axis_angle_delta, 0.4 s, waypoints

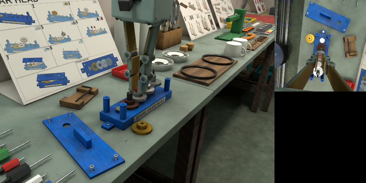R 815 291 76, 0 0 -100, 100 3 0, 14. Base. Camera 464 774 331, 53 -73 -42, -80 -60 4

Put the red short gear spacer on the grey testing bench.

position: 0.6 0.5 2.3; rotation: 0.58 -0.59 -0.56 0.2; gripper: 0.8
base: 0.0 -0.1 0.0
